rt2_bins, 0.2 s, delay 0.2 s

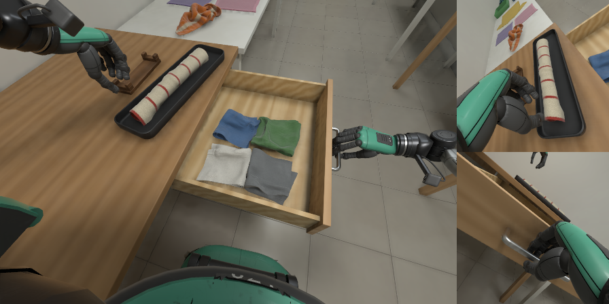R 503 -242 765, 6 57 -82, 8 82 57, 9, tips 15 35 125, 21 59 126, 4 58 126, -13 59 122, -27 61 109. L 436 332 1010, 8 -1 -100, -100 0 -8, 26, tips 15 -26 124, 21 -68 125, 4 -67 125, -13 -68 122, -28 -70 109. Base. Head 11 49. Camera 139 16 1259, 53 13 -84, 20 -98 -3

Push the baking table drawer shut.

0 128 128 128 128 128 128 255 128 128 128 128 127 128 128 128 128 129 129 128 128 126 128 128 128 128 128 128 128 186 128 128 128 128 128 128 128 128 128 128 128 128 128 128 128 128 128 128 128 128
